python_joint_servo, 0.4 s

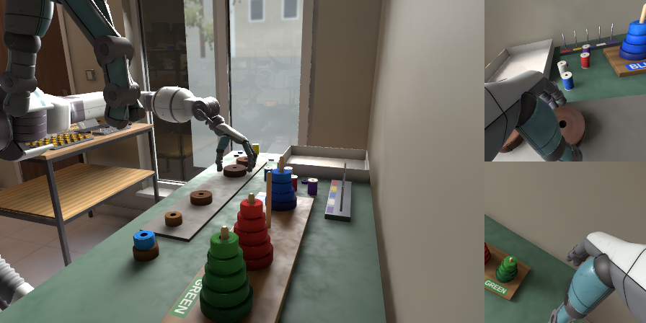R joints 136 46 -61 97 73 -101 45, 785 -230 1214, 0 0 -100, 100 0 0, 119, tips 21 -14 152, 30 130 154, 6 130 155. L joints 112 97 -78 110 86 -47 37, 652 567 887, 8 -32 -95, -96 -27 0, 90, tips 22 -3 153, 30 -115 155, 5 -112 155. Torso joints 291. Base. Camera 1054 -468 1246, -32 90 -29, 94 33 -1
right.servo_j([2.371, 0.799, -1.066, 1.687, 1.266, -1.757, 0.778])
right.gripper.move(0.119)
right.move_thumb(0.021, -0.014, 0.152)
right.move_index(0.030, 0.130, 0.154)
right.move_middle(0.006, 0.130, 0.155)
left.servo_j([1.946, 1.687, -1.363, 1.916, 1.500, -0.819, 0.654])
left.gripper.move(0.090)
left.move_thumb(0.022, -0.003, 0.153)
left.move_index(0.030, -0.115, 0.155)
left.move_middle(0.005, -0.112, 0.155)
torso.move(0.291)
base.move(0.000, 0.000, 0.000)

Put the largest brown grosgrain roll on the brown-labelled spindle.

right.servo_j([2.370, 0.798, -1.066, 1.686, 1.266, -1.757, 0.778])
left.servo_j([1.942, 1.687, -1.366, 1.916, 1.496, -0.811, 0.656])
left.gripper.move(0.070)
left.move_thumb(0.021, -0.015, 0.153)
left.move_index(0.030, -0.108, 0.155)
left.move_middle(0.005, -0.107, 0.154)
